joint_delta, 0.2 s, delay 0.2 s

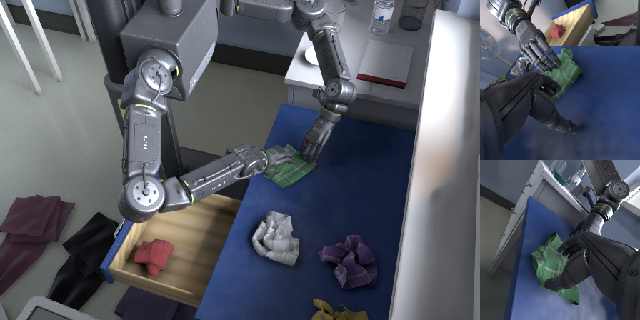R joints 45 70 -73 128 69 -29 -8, 395 -135 130, 11 21 -97, 46 86 24, 57, tips 12 5 105, 18 74 105, 3 75 106, -11 74 103, -23 76 91. L joints 83 17 -104 77 121 -55 -68, 481 -36 125, 1 2 -100, 40 91 3, 71, tips 12 3 105, 18 -81 105, 3 -81 105, -10 -81 102, -23 -80 89. Torso joints 565. Base. Camera 606 -992 1217, -23 60 -77, 95 32 -3

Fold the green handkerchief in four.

R487497503517459497538501t502499500i500500500m500500500r500500500l500500500 L500497496497497499503501t500500500i500500500m499499501r500500501l500500500 B500500500
